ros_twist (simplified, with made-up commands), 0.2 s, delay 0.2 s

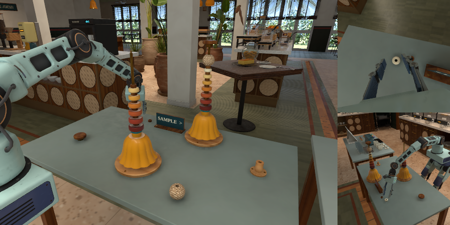R 811 207 73, 45 28 -85, 51 -86 -1, 56. Base. Camera -106 -493 524, 81 44 -38, 48 -88 0

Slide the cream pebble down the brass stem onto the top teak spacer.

twist: {linear: {x: 0.000, y: 0.000, z: 0.000}, angular: {x: 0.00, y: 0.00, z: 0.00}}
gripper: {position: 0.056}
cmd_vel: {linear: {x: 0.000, y: 0.000}, angular: {z: 0.00}}
